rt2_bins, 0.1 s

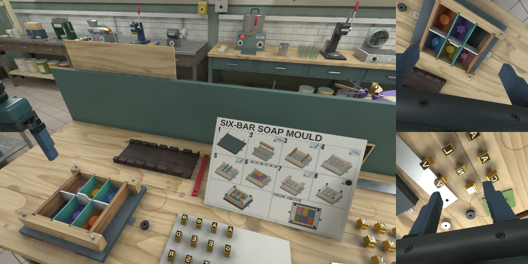R 363 -536 137, 3 3 -100, 85 -53 1, 56. L 421 371 316, 1 0 -100, 0 100 0, 110. Base. Head 0 36. Camera 117 0 593, 81 0 -59, 0 -100 0

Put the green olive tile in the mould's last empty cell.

0 129 107 128 127 129 134 125 128 128 128 128 128 128 0 128 128 128 128 128
